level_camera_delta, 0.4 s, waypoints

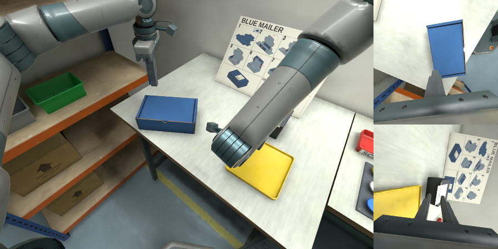R 244 438 381, 57 49 66, 32 -87 37, 31. L -123 390 559, 0 100 0, -11 0 -99, 0. Base. Head 9 48. Camera 527, 0 75 66, 100 0 0

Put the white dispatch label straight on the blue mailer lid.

R523500523500500502500 L501500500500500500500 B500500500 E500501
